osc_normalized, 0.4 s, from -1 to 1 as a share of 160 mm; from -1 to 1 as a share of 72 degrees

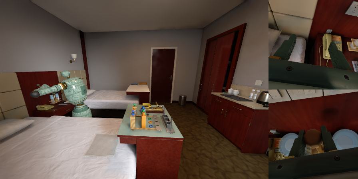R 731 -285 799, 82 6 -57, 7 -100 0, 33. L 541 214 951, 85 -16 -51, -18 -98 0, 71. Base. Camera -1026 1719 1342, -3 -97 -23, -100 3 -1

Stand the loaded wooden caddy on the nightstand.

[0.031, -0.027, -0.075, 0.000, -0.001, -0.004, 0.62, 0.000, 0.000, 0.000, 0.000, 0.000, 0.000, -0.30, 0.000, 0.000, 0.000]
